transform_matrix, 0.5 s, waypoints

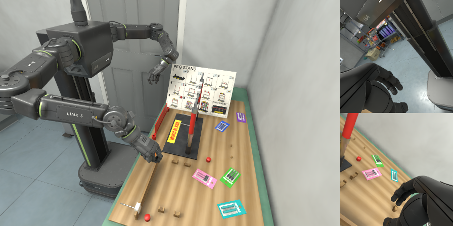R 545 -430 196, 4 2 -100, 100 -4 4, 30, tips 13 18 104, 20 61 105, 6 61 105, -8 34 55, -18 33 50. L 381 112 212, -6 -6 -100, 73 68 -9, 21, tips 12 -23 105, 20 -57 106, 5 -57 105, -8 -34 55, -18 -33 50. Base. Camera 688 -805 706, -16 78 -60, 97 24 4
right matrix: 0.037 0.999 0.038 0.545 0.999 -0.038 0.021 -0.430 0.022 0.037 -0.999 0.196; gripper: 0.030; thumb: 0.013 0.018 0.104; index: 0.020 0.061 0.105; middle: 0.006 0.061 0.105; ring: -0.008 0.034 0.055; little: -0.018 0.033 0.050
left matrix: -0.683 0.728 -0.062 0.381 0.730 0.680 -0.064 0.112 -0.005 -0.089 -0.996 0.212; gripper: 0.021; thumb: 0.012 -0.023 0.105; index: 0.020 -0.057 0.106; middle: 0.005 -0.057 0.105; ring: -0.008 -0.034 0.055; little: -0.018 -0.033 0.050
base: 0.000 0.000 0.000

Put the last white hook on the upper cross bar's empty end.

right matrix: 0.018 1.000 0.017 0.530 1.000 -0.018 0.006 -0.552 0.006 0.017 -1.000 0.100; index: 0.019 0.061 0.105; ring: -0.009 0.034 0.054; little: -0.018 0.033 0.049
left matrix: -0.683 0.728 -0.062 0.381 0.731 0.680 -0.064 0.112 -0.004 -0.089 -0.996 0.212; thumb: 0.012 -0.022 0.105; middle: 0.005 -0.056 0.105; little: -0.018 -0.033 0.049
